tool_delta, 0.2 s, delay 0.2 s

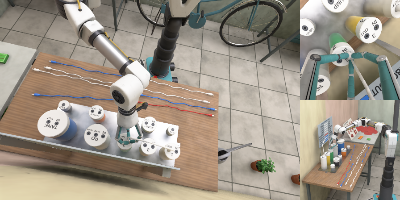R -1 712 101, 5 93 -38, 14 -38 -91, 8, tips 0 -10 198, 8 6 198, -7 8 199. Base. Camera 909, 12 92 38, 99 -13 0

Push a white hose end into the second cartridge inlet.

R500502497502500500492t500496501i500498500m500496499 B500500500
